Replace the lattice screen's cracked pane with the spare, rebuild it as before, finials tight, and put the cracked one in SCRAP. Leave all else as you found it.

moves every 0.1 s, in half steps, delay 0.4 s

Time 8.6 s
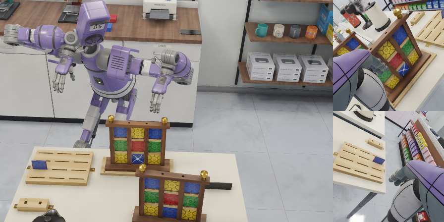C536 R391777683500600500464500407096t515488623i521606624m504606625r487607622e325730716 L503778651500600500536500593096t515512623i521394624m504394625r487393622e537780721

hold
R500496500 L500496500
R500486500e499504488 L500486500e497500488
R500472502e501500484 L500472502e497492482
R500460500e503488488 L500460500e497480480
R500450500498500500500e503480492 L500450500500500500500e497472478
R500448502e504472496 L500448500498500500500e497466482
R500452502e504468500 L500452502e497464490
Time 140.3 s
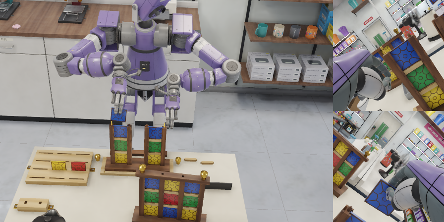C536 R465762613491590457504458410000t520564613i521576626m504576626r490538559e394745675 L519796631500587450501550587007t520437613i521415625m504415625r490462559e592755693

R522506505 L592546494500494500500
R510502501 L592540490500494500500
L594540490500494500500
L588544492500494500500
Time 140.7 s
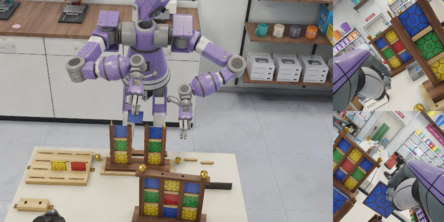C536 R481765616491590457504458410000t519564613i521576626m504575626r490538559e409747668 L537811633501587450498550587007t520437613i521415625m504415625r490462559e600755706

L574558493500494500500
L554568495
L530562496500498500500e489522487
L508542498e489516483
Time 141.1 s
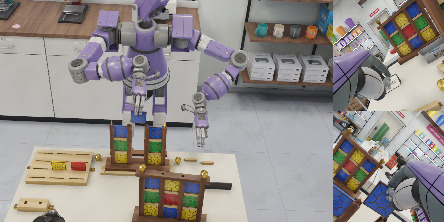C536 R483766616491590457504458410000t519564613i521576626m504575626r490538559e412747667 L557821631503587450494550586007t520437613i521415625m504415625r490462559e605752715

L500522500
hold
L500502500
hold
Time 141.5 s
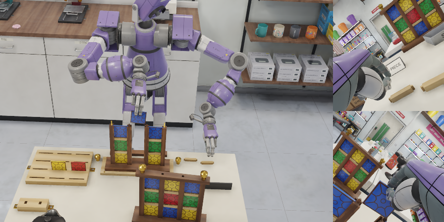C536 R483766616491590457504458410000t519564613i521576626m504575626r490538559e412747667 L567834630504587450492550586007t520437613i521415625m504415625r490462559e604755716

L500500500
hold
hold
hold
Lt501497497i500492500m500488500
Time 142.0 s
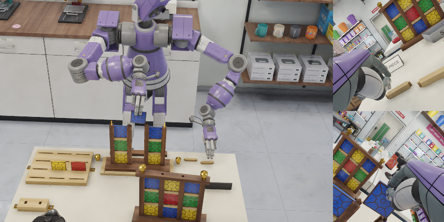C536 R483766616491590457504458409000t519564613i521576626m504575626r490538559e412747667 L567836630504587450492550586007t520437613i521415625m504415625r490462559e603757715

hold
Li500493500
Li500494500
hold
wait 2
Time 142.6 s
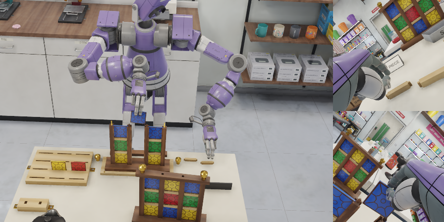C536 R483766616491590457504458409000t519564613i521576626m504575626r490538559e412747667 L567836630504587450492550586013t521434610i521407625m504404626r490462559e603757715

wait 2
R500504502494496502500 L498516500500496500500
R500506502490490505500 L494532500500492500500
R500510498 L494538500502494500500
R502510496498498500500 L496536498500496498500
R502508494 L498528496
R502508496 L500518496
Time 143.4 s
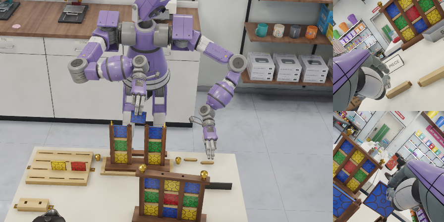C536 R483766616491589456505456410000t519564613i521576626m504575626r490538559e412748667 L567837630505587450491550586016t521434610i521402625m504403625r490462559e602758714

R502506498 L502510498
R504504500 L500502498
R504504500
R502506500
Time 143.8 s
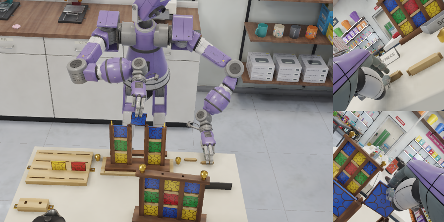C536 R483768616491588453508454412000t519564613i521576626m504575626r490538559e411749668 L566845630507587450489550586016t521434610i521402625m504403625r490462559e599763711

R498508502500500496500
R496508502500500494500
R496506500
hold
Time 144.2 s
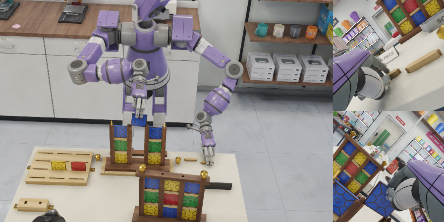C536 R484769615491588453508454412000t519564613i521576626m504576626r490538559e411749668 L566846629507587450489550586016t521434610i521402625m504403625r490462559e599764711

hold
hold
Li500510501
hold
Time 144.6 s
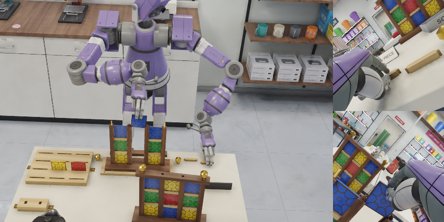C536 R484771615494588453507453412000t519564613i521576626m504576626r490538559e410751669 L566846629507587450489550586016t521434610i521402625m504403625r490462559e599764711

Li500509500
Li499506499
Li499506499
Lt499500501i499508499
Li499510499
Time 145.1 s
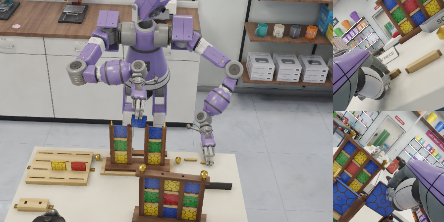C536 R484771615494588453507453412000t519564613i521576626m504576626r490538559e410751669 L566846629507587450489550586012t521434610i521410626m504403625r490462559e599764711

Li500511499
Lt500498499i500512500
Lt501497498
hold
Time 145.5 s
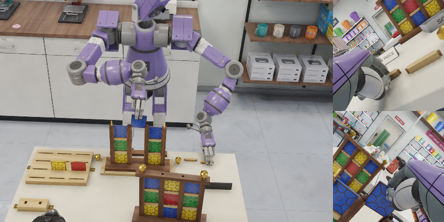C536 R484771615494588453507453412000t519564613i521576626m504576626r490538559e410751669 L566845629507586450489550586011t520434610i521413625m504403625r490462559e599764711

hold
R498504500500500496500 L500482502
R496508500499500492500 L500458500
R496510500499500492500 L498426498
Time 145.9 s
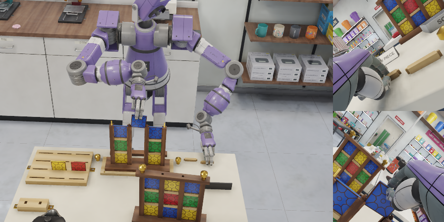C536 R484771615494588453507453412000t519564613i521576626m504576626r490538559e410751669 L566845629507586450489550586011t520435611i521414625m504403625r490462559e599764711

R496514500501500492500 L492408499
R496526500502500494500 L482398497500504500500e523446517
R498542500500500496500 L472400494
R500560498e497526510 L465404492500506500500
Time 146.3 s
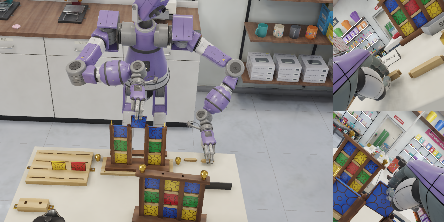C536 R483772615496588453506453412000t519564613i521576626m504576626r490538559e409752669 L566841629507586450488550586012t520436612i521415625m504403625r490462559e600761712

R500576500e499532512 L461404492500508500500
R500582500e501538514 L459404493500508502500
R500586500500502500500e505540516 L457402493500506502500
R500584500e507538516 L459402493500506500500
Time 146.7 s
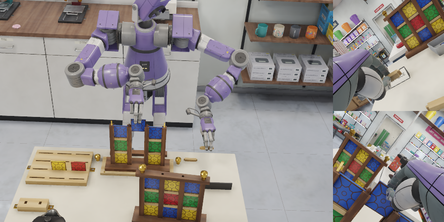C536 R483778615500588453503453412000t519564613i521576626m504576626r490538559e407756671 L562820629506587450490550586012t520436612i521415625m504403625r490462559e605751716

R500584502e507538516 L461406492500508500500
R500584502e509538515 L462408494500508500500
R500580500500502500500e511534515 L462410494500506500500
R500576500e513532515 L470428494500504500500
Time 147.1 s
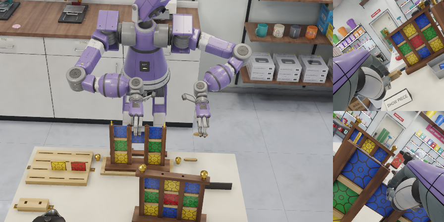C536 R483795615500588453503453412000t519564613i521576626m504576626r490538559e407764674 L553798627503587450494550586012t520436612i521415625m504403625r490462559e607744717

R500564500e513526513 L482454495500504500500
R500546500 L490476499
R500526500
R500510500
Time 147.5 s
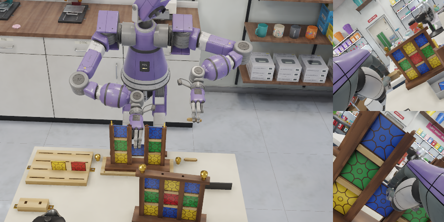C536 R483814615499588453502453412000t519564613i521576626m504576626r490538559e409772678 L544777626501587450499550587012t520436612i521415625m504403625r490462559e606740714

hold
hold
hold
Rt500499500i500507500m500506500
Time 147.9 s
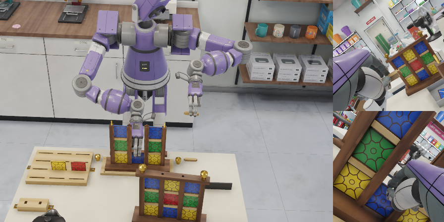C536 R483824615499588453502453412000t519564613i521576626m504576626r490538559e411777680 L542771625500587450501550587012t520436612i521415625m504403625r490462559e606738712

Rt500497501i499508500m500507501
Rt500495502i499508500m501508501
Rt500497501i500508500m500507501
Rt500501499i501508499m500505499
Ri501506500m500504499
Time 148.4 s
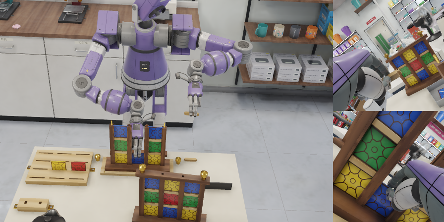C536 R483825615499588453502453412000t519564613i521577626m504576626r490538559e411777680 L542771625500587450501550587012t520436612i521415625m504403625r490462559e606738712

Rm500504499
Rm500504499
Rt500501500
hold
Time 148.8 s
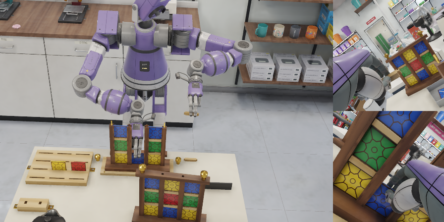C536 R483825615499588453502453412011t519561614i521588625m504586627r490538559e411777680 L542771625500587450501550587012t520436612i521415625m504403625r490462559e606738712

hold
R500496504 L482498499502498498500
R500488506 L458498497506494494500
R498474502 L430498494507492488500
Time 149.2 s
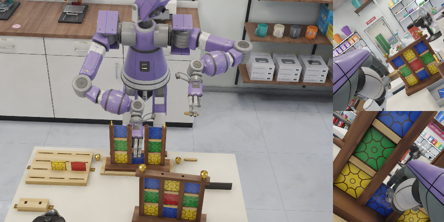C536 R483825615499588453502453412013t519563613i521591626m504591625r490538559e411777680 L542771625500587450501550587012t520436612i521415625m504403625r490462559e606738712

R498464500 L411498494509490485500e426504380
R498464504 L403498492509490487500e412500381
R501468514 L401502490507492488500e401502390
R500484532 L407508488505494492500e404506412
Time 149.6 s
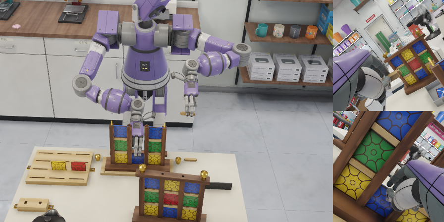C536 R483822616499588453502453412013t519563613i521591626m504591625r490538559e411776680 L536771625504588453500547588012t520436612i521415625m504403625r490462559e603739706

R497494550 L411510488504496496500e407508430
R482490561 L413512485e412510445
R462484559 L415514483e417512457
R436478540498502500500e436482526 L415516483e418512463
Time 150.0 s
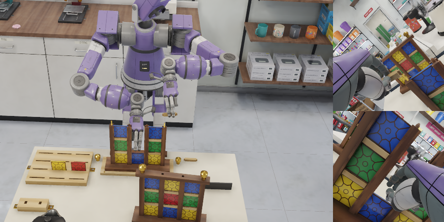C536 R483815618499588453502453412013t519563613i521591626m504591625r490538559e409774679 L515771624516590459498542591012t520436612i521415625m504403625r490462559e585740682

R415474519e418468531 L421516485e422510471
R405470512498500498500e408458542 L439512488
R400470508498500498500e409454552 L461508492
R402472500498502500500e415450557 L482502495
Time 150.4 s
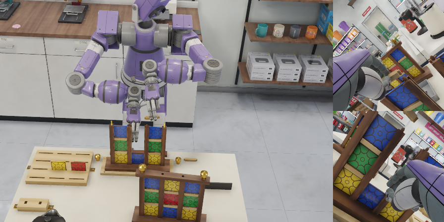C536 R477812631499588453502453412013t519563613i521591626m504591625r490538559e403775682 L496774620517590460497541591012t520436612i521415625m504403625r490462559e565742669

R399476490e422446561 L492502499
R404488472e437448556
R407500456502500498500e453456547
R416506437502500498500e470466532 L500498498
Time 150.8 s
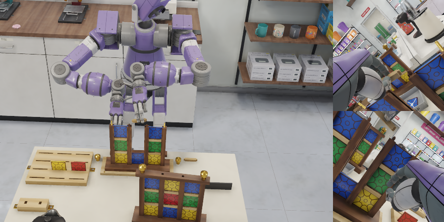C536 R456806633500587451501451413013t519563613i521591626m504591625r490538559e384766692 L484777618517590460497541591012t520436612i521415625m504403625r490462559e551744664

R425516427504502500500e487480513
R433518422504502500500e498488498
R437526424504500500500e503496490
R446544433504500500500e511508483
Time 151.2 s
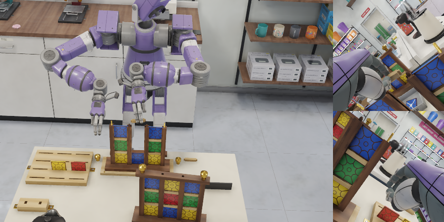C536 R435804626500588452500452412013t519563613i521591626m504591625r490538559e370755704 L483777618517590460497541591012t520436612i521415625m504403625r490462559e550744664

R457560449
R476558471
R494546492
R502526500
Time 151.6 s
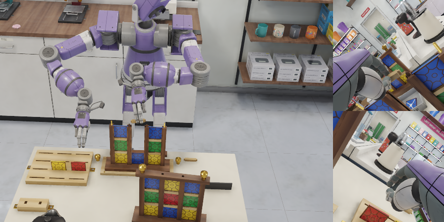C536 R420809610500589454499454411013t519563613i521591626m504591625r490538559e369752704 L483777618517590460497541591012t520436612i521415625m504403625r490462559e550744664

R502508502
hold
hold
R502512496 L500510502498498500500
